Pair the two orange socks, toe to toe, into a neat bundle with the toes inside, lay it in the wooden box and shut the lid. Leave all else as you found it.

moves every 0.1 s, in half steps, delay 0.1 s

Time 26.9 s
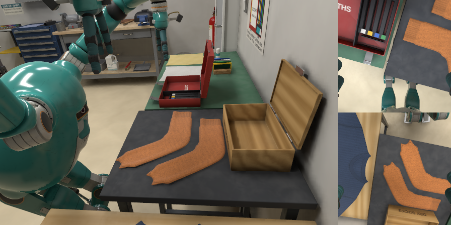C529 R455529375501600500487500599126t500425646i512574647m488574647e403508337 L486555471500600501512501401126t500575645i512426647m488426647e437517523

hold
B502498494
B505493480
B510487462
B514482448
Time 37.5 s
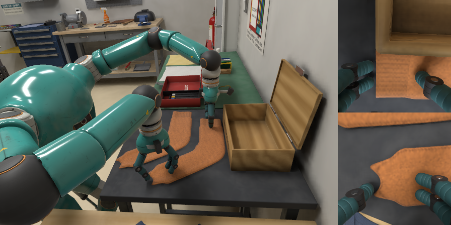C529 R478614372503600502590496544052t500465646i512534647m488534647e442554304 L526617437500600499488499401052t500535646i512466646m488466646e480546495

Lt500501500
hold
hold
R502502501t500505500i500495500m500495500 L499506497t500495500i500505500m500505500
R505502502 L500504496
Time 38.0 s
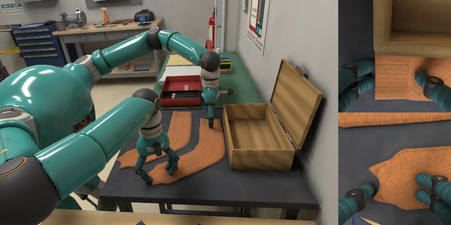C529 R478615373504600502590496543052t500464646i512534647m488534647e442555304 L526617437500600499488499401052t500535645i512466646m488466646e480546495

R507500503t500505500i500495500m500495500 L499502493
R507502503500500500500t500506500i500495500m500495500 L499504493t500495500i500505500m500505500
R505502502501500498500t500506500i500495500m500495500 L499504493t500495500i500505500m500505500
R505502502t500506500i500495500m500495500e501494503 L499502493t500496500i500505500
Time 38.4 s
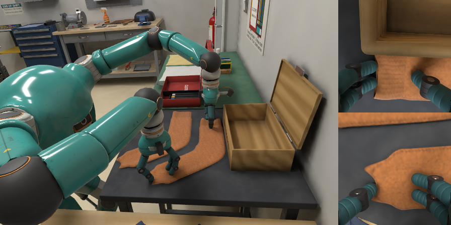C529 R480615373504600502590496543042t500469646i512529647m488529647e442555305 L526617436500600499488499401042t500530645i512471646m488470646e480546494

R507502503t500506500i500495500m500495500 L499504493500500500500t500496500i500505500m500504500
R509502504501500498500t500506500i500495500m500495500 L499504493t500496500i500505500m500504500
R510502502t500506500i500495500m500495500 L499502493t500496500i500505500m500504500
R510502502502500496500t500507499i500495500m500495500 L499504493t500496500i500505500
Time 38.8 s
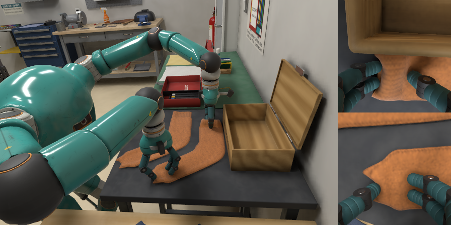C529 R481615374505600502590495543032t500474646i512523647m488523647e443555305 L526617434500600499488499401031t500524645i512477646m488474646e480546493

R509502504t500507499i500495500m500495500 L499504493t500496500i500505500m500505500
R509504504502500496500t500507499i500495500m500495500 L499502493t500497501i500505500m500504500
R507502503502500495500t500506500i500495500m500495500 L499502493t500497501i500505500m500505500
R508502502503500493500i500495500m500495500 L499504493497500501500t500497501i500505500m500505500
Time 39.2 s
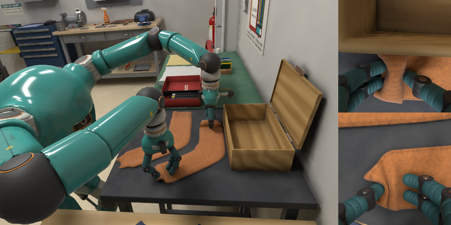C529 R482615374506600503590493543022t500479646i512518647m488518647e443555306 L526617433500600499488499401023t500519645i512482647m488478646e480546492

R508504502503500493500t500506500i500495500m500495500 L499504493t500496500i500505500m500505500
R510504502503500493500t500506500i500495500m500495500 L499504493t500496500i500505500m500505500
R509504504t500507499i500495500m500495500 L499504493t500496500i500505500m500505500
R507506503t500507499i500495500m500495500 L501504494t500497501i500505500m500505500
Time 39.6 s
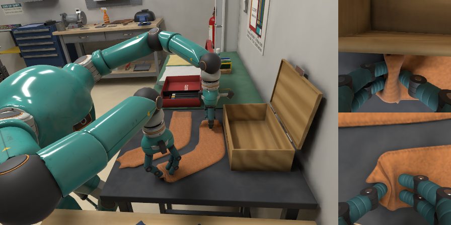C529 R483615375511599505589488543012t500483646i512512647m488512647e442555305 L525617431500600498488498401011t500513645i512487647m488483647e480547491

Rt500507499i500495500m500495500 Lt500496501i500505500m500505500
Ri500495500m500495500 Lt500496501i500505500m500505500
R503504499501500498500t500506500i500494500m500494500 Lt500496500i500506500m500505500
Rt500505500i500494500m500494500 Lt500495500i500506500m500505500
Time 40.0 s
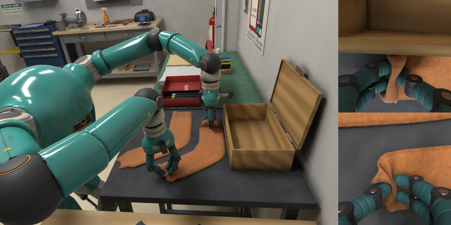C529 R484615375511599505589488543002t500488646i512508647m488508647e443555305 L525617431500600497488497401004t500510646i512491647m488487647e481547491

Rt500506499i500494499m500494499 L501504503500500500500t500499500i500507499m500506500
Rt500507499i500495499m500494499 Li500508499m500506500
R504500500t500504498i500497498m500496498 L502500501m500506499
R503490499t500516493i500488495m500487494 L500490500m500507499
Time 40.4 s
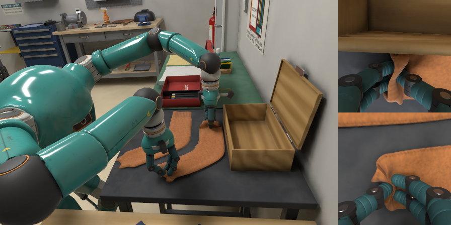C529 R484615375511599506589487543000t500489647i512504648m488505648e442555305 L525617431500600497488497401000t500510647i512494648m488492647e480547491

R502478501t500526485i500479489m500479488 L500478500t500498499i500505498m500507499
R500468500t500532479i500474485m500474484 L500468500t500485493i500513493m500510495
R500464500m500474485 L500464500t500474486i500521488m500517490
R500464500 L500464500t500467479i500526484m500522486
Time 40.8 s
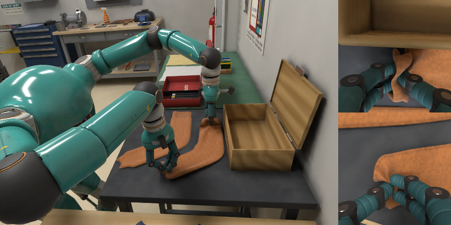C529 R484610375512599506589487543000t500491646i512502647m488504647e442553305 L526612431500600497488497401000t500510646i512497648m488496647e480545491

R500474500t500531480 L500474500
R500488500 Lt500469480
R500498500 L500498500
hold
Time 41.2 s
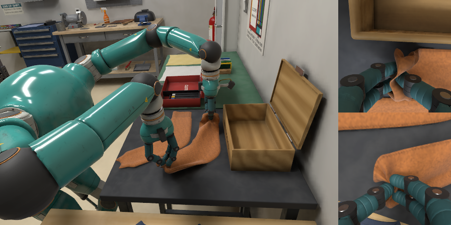C529 R484605375512599505589487543000t500491646i512502647m488504647e442551305 L526608431500600497488497401000t500509646i512498647m488497646e479543491

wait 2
R482498516500500504500 L481500513
R464496532499500506500 L461498528
R454494543497500507500e520486523 L451494539
R451494544497500507500e522482528 L446494541
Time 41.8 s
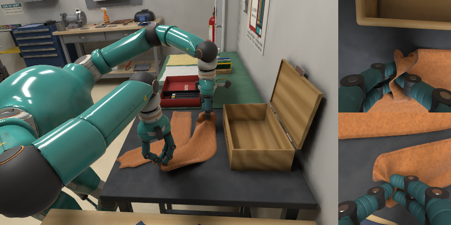C529 R480605378509599505589489543000t500491646i512502647m488504647e443551307 L521608434500600497488498401000t500509646i512498647m488497646e478541496

R449498545497500507500 L443500542502500501500
R447502544498500505500 L446504541
R449508545 L446508541e477490551
R450512543 L446512541e475490550
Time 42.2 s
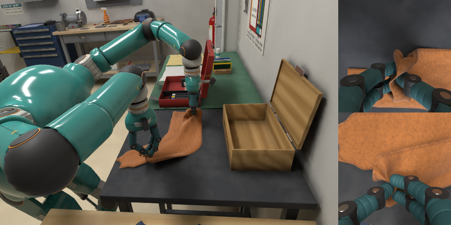C529 R470605386505600503590494544000t500491646i512502647m488503647e448548312 L511607441501600498488498401000t500509646i512498647m488497646e473538508

R455522536 L453522536
R465534528 L463532527
R482540516 L480540515
R496534505 L495536506
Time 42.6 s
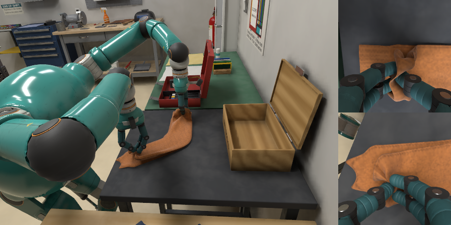C529 R459609395505600502590495544000t500491646i512502647m488503647e453549318 L500611450501600498488498401000t500509646i512498647m488497646e469538518

R500520500 L500522500
hold
R500502500
hold
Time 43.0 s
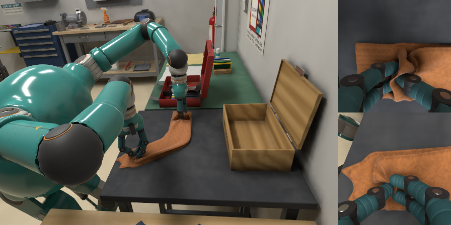C529 R458614395504600503590495544000t500491646i512502647m488503647e454551318 L499616450500600498488498401000t500508646i512498647m488497646e469540518

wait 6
Rt500529482i500479487m500477487 Lt500472482i500523486m500519488
R498500499t500512492i500496495m500494495 Lt500489492i500505494m500503495
Rt500487499i500520500m500519500 L501502503t500514499i500481499m500481500
Rt500474500i500531500m500528500 Lt500527500i500470500m500475501
Rt500471501i500533501m500528500 Lt500530501i500469500m500470501
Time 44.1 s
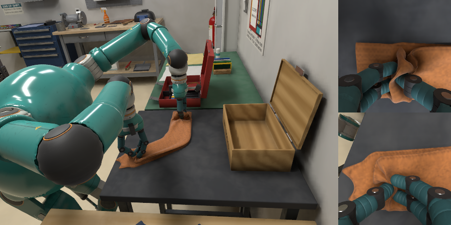C529 R458614395504600503590495544000t500491645i512503646m488505647e454551318 L499616450500600498488498401000t500508645i512496646m488495645e469540518

Rt500481500i500521500m500521499 Lm500480501
Rt500493500i500509500m500510500 Lt500512500i500491500m500490500
Ri500502500m500504500 Lt500504500
R498500499 Lt500499500
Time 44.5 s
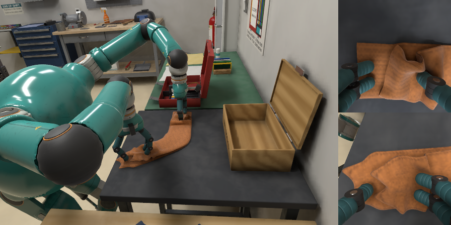C529 R458614395504600503590495544053t500464645i512535646m488533646e454551318 L499616451500600498488498401055t500538645i512466646m488466646e469540518

R495500498 L500500504t500497500
R487500494 L501498512
R480498491 L502498519
R476496489 L503498521
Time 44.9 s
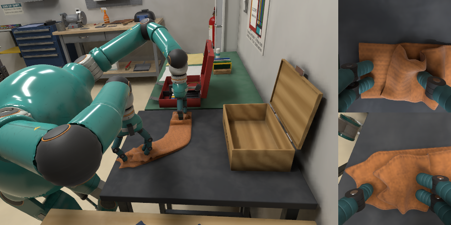C529 R457614395504600503590495544053t500464646i512535647m488535647e453551317 L499616452500600498488498401054t500537645i512466647m488466646e469540519

R474496490 L503498523
R477502492 L502502521
R487510494 L501510512
R496514498 L501514503
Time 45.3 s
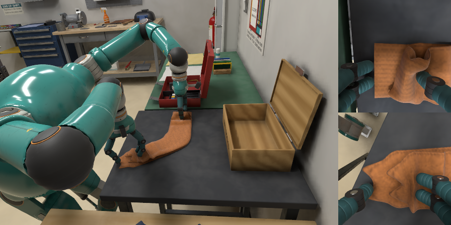C529 R452614392505600503590495544053t500464646i512535647m488534647e451550315 L499616456500600498488498401054t500536645i512465647m488466646e467541523

R500510500 L501510498
R500504500499500502500
Ri500499500 Lt500499501i500501500
hold
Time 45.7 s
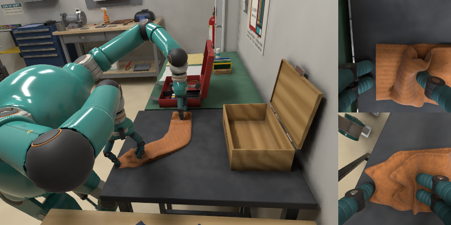C529 R451615392505600503590495543053t500464646i512535647m488535646e452551315 L499617457500600498488498401054t500536645i512465647m488465646e467541523

hold
R502502501t500504500i500497500m500497500 L501506498t500497500i500504500m500503500
R505500502500500500500t500505500i500495500m500495500 L500504496t500495500i500505500m500505500
R507500503t500505500 L499504493t500495500i500505500
R507502503t500506500i500495500m500495500 L499504493t500495500i500505500m500505500
R507502503500500500500t500506500i500495500m500495500 L501504494t500495500i500505500m500505500
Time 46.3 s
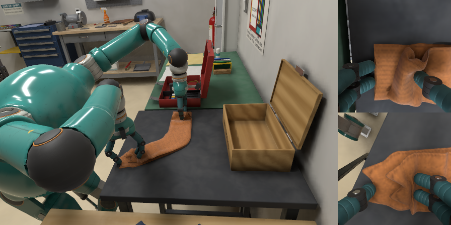C529 R452615392505600503590494543047t500467646i512532646m488532646e452551315 L499617456500600498488498401048t500533645i512467647m488468646e467541523

R508502502501500498500t500506499i500495500m500495500 L501504494t500495500i500505500m500505500
R508502502t500506499i500495500m500496500 L499504493500500500500t500495500i500505500m500505500e502494492
R505502502501500498500t500506500i500496500m500496500 L499504493t500496500i500505500m500505500
R505500502501500498500i500496500m500496500 L501504494499500502500t500496500i500505500m500505500
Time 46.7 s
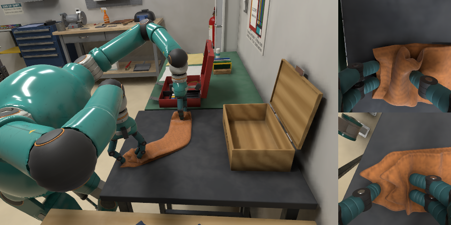C529 R454615393506600503590493543034t500474645i512526646m488526646e452552316 L499617454500600497488497401036t500527645i512473647m488474646e468541521

R507500503502500496500t500504500i500496500m500496500 L501504494t500496500i500505500m500505500
R507502503502500496500t500505500i500496500m500496500 L499504493t500496500i500505500m500505500
R507502503502500496500t500505500i500496501m500496501 L499504493500500500500t500496501i500505500m500505500
R508500502502500496500t500505500i500496501m500497501 L499504493498500499500t500497501i500505500m500505500
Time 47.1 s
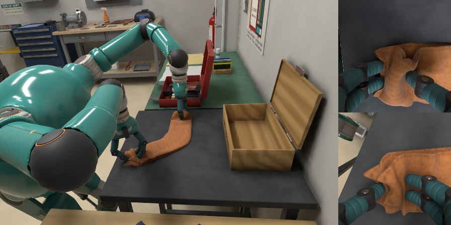C529 R455615394508600504590491543025t500479645i512521646m488521646e452552316 L499617453499600496488496401027t500522645i512478647m488478647e468540521

R508502502502500495500t500505500i500496501m500496501 L499504493t500497501i500505500m500505500
R507502503t500505500i500495500m500495500 L499504493497500501500t500496501i500506500m500505500
R505502502501500498500t500505500i500495500m500495500 L499504493497500501500t500496501i500506500m500505500
R507502503501500498500t500506500i500495500m500495500e500492504 L501504494497500501500t500496501i500506500m500505500
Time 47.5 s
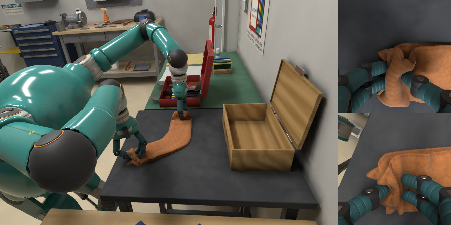C529 R456615394511599506589488543014t500484646i512516647m488516647e452552315 L499617451500600495487495401015t500516645i512484647m488484647e468541520

Rt500506500i500495500m500495500e499494502 L500504496497500501500t500495500i500507499m500506500
Rt500506500i500495500m500495500 Lt500495500i500507499m500506499
Rt500506499i500495500m500495500 Lt500495500i500507499m500506499
Rt500507499i500494500m500494500 Lt500500499m500506500
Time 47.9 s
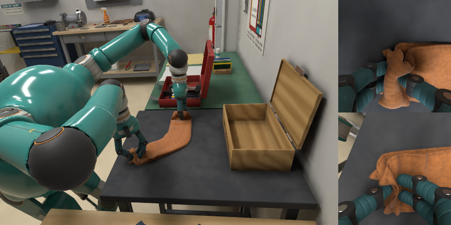C529 R457615395512599506589487543005t500489646i512511647m488511647e452551316 L499617450499600493487493401005t500511646i512489647m488488647e468541520

Rt500503499i500493499m500493499 Lt500500499i500507499m500506499
Ri500493499m500493499 Li500508499m500507499
Rt500510496i500492497m500492497 Lt500499500m500508499
Rt500522489i500484492m500484492 Lt500499500i500508499
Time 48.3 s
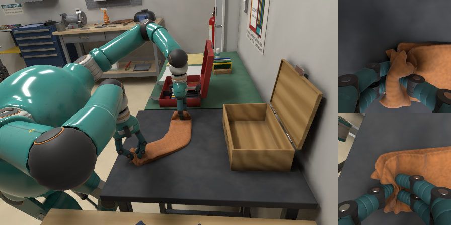C529 R457615395512599506589487543002t500489647i512508648m488509648e452551316 L499617450499600493487493401003t500513646i512493648m488492648e468541521

Rt500532481i500477487m500476487 Lt500497499i500505498m500504498
Rt500533479i500475486m500475486 Lt500484493i500514493m500513493
Lt500473485i500522487m500521488
Lt500469482i500526485m500525486
hold
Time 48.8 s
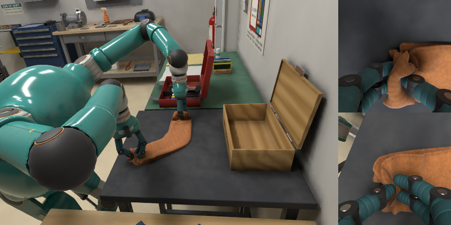C529 R457615395512599506589487543000t500492646i512506647m488508647e452551316 L499617450499600493487493401000t500512645i512495648m488495647e468541521

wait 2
R501502498
R501492498 L500504500497500501500
R502478501 L502504501495500502500
R509460504 L502502501493500501500
R516450507 L500502500493500501500
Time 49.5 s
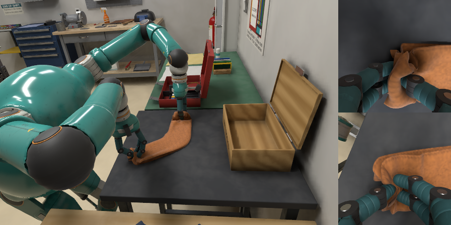C529 R457613395512599506589487543000t500493646i512506647m488508647e452550316 L499617450499600491488491401000t500512645i512495647m488496646e468541521

R525444512 L499502502493500501500
R531446514499498502500 L499502502493500501500
R536458518497486507500 L500502500493500501500
R538474524493474510500 L500502500493500501500
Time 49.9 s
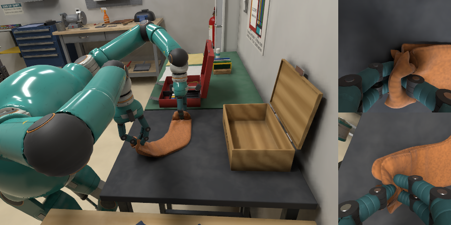C529 R461603397512599506589487543000t500493646i512506647m488508647e452545318 L499617450498599486488486402000t500512645i512495647m488496646e467542524

R540482527492466512500 L500500500493500501500
R541486530492464512500 L500500500493500501500
R542494533496464509500e529500548 L500500500493500501500
R545502536498462505500 L500500500494500499500
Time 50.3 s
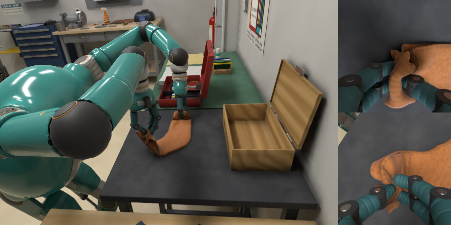C529 R470597403502600502578497563000t500493646i512506647m488508647e458546327 L499617450497598481488481403000t500512645i512495647m488496646e466543526

R547514541499464502500 L500500500494500499500
R548528544500470500500 L502500501493500501500
R542542543499480497500 L502500501493500501500
R532550536 L501500503493500501500
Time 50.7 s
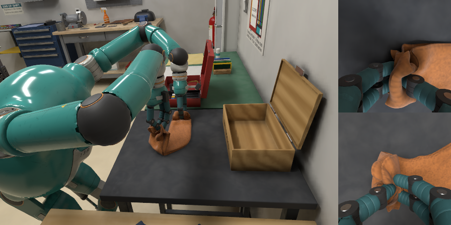C529 R480599412499600500559501581000t500493646i512506647m488508647e464548338 L499617450497597476488476404000t500512645i512495647m488496646e465544528

R520552524501498498500 L499500502493500501500
R510548511 L500498500493500501500
R505528504
R500510500
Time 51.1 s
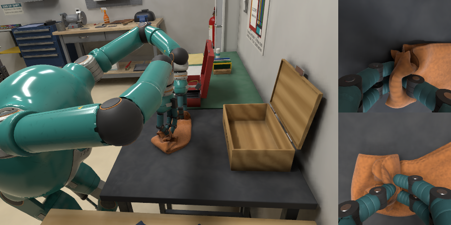C529 R484609417500600500556500583000t500493646i512506647m488508647e468555344 L499617450497596472488471405000t500512645i512495647m488496646e463545531

hold
hold
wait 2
R501502503t500526483i500481489m500480489
Rt500509492i500495495m500494495
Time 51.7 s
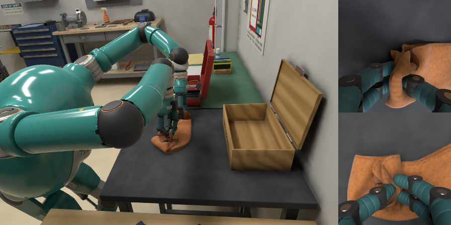C529 R485611418500600500556500583000t500493646i512506647m488508647e468555343 L499616450496596471488470405000t500512645i512495647m488496646e463545531

R501502503t500491498i500509499m500508499
R503502503t500486500i500514500m500513500
R506504507t500484501i500515501m500514501
R507502510t500489501
